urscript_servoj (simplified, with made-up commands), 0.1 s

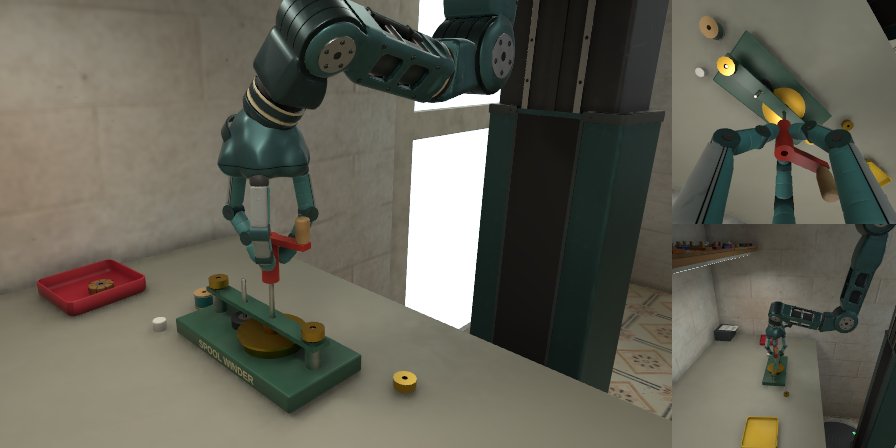R joints -12 1 101 -39 -91 -108, 409 2 136, 0 0 -100, -43 90 0, 14, tips 0 -15 151, 13 8 151, -13 7 151. Torso joints 834. Base. Camera 628 484 340, -51 -80 -31, -84 54 0
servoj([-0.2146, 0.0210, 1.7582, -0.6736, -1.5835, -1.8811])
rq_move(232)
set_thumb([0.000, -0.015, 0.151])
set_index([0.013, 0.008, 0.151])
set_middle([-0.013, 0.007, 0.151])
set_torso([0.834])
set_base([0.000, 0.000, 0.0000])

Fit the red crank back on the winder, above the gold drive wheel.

servoj([-0.2143, 0.0174, 1.6716, -0.6747, -1.5120, -1.8242])
rq_move(254)
set_thumb([0.000, -0.003, 0.145])
set_index([-0.003, -0.002, 0.141])
set_middle([0.003, -0.002, 0.141])
